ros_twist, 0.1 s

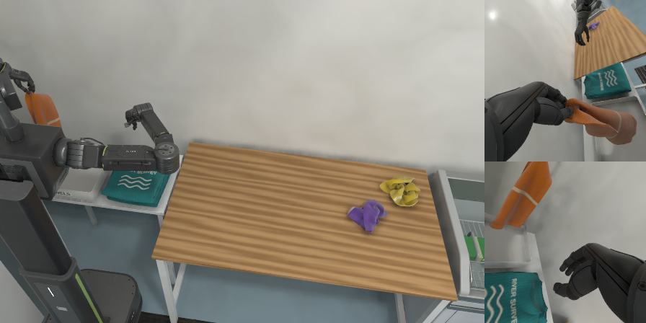R 459 -244 429, 12 13 -98, 69 71 17, 22, tips 13 22 104, 18 57 105, 3 57 105, -10 57 102, -24 59 92. L 461 213 558, 1 0 -100, -51 86 0, 0, tips 20 -45 101, 18 -59 105, 7 -45 106, -10 -47 102, -24 -48 92. Base. Camera -861 -888 1651, 69 7 -72, 13 -99 3

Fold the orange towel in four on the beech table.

right_twist: {linear: {x: 0.000, y: 0.000, z: 0.000}, angular: {x: 0.00, y: 0.00, z: 0.00}}
right_gripper: {position: 0.023}
right_thumb: {thumb_x: 0.000, thumb_y: 0.000, thumb_z: 0.000}
right_index: {index_x: 0.000, index_y: 0.000, index_z: 0.000}
right_middle: {middle_x: 0.000, middle_y: 0.000, middle_z: 0.000}
right_ring: {ring_x: 0.000, ring_y: 0.000, ring_z: 0.000}
right_little: {little_x: 0.000, little_y: 0.000, little_z: 0.000}
left_twist: {linear: {x: 0.000, y: 0.000, z: 0.000}, angular: {x: 0.00, y: 0.00, z: 0.00}}
left_gripper: {position: 0.000}
left_thumb: {thumb_x: 0.000, thumb_y: 0.000, thumb_z: 0.000}
left_index: {index_x: 0.000, index_y: 0.000, index_z: 0.000}
left_middle: {middle_x: 0.000, middle_y: 0.000, middle_z: 0.000}
left_ring: {ring_x: 0.000, ring_y: 0.000, ring_z: 0.000}
left_little: {little_x: 0.000, little_y: 0.000, little_z: 0.000}
cmd_vel: {linear: {x: 0.000, y: 0.000}, angular: {z: 0.00}}
